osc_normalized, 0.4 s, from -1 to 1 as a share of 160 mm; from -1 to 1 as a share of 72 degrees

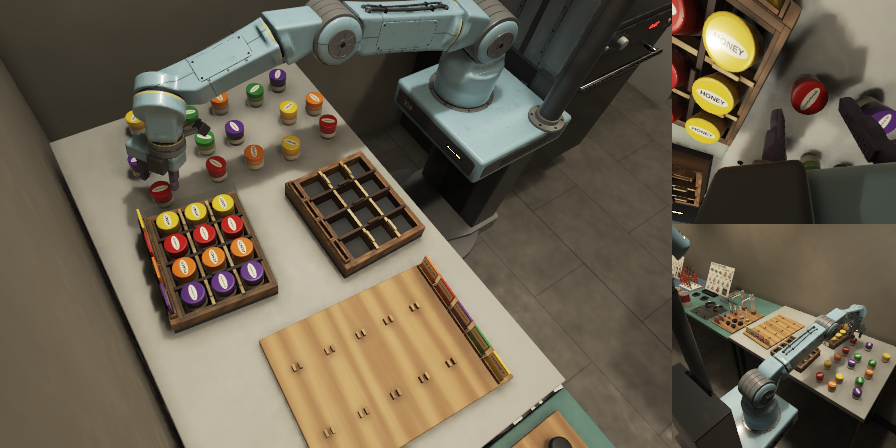R 804 -51 74, 14 11 -98, 59 -80 0, 55. Base. Camera 914 581 861, -36 -41 -84, -83 55 9

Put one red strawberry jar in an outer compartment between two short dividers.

[0.025, -0.005, -0.048, 0.000, 0.000, 0.000, -0.53, 0.000, 0.000, 0.000]
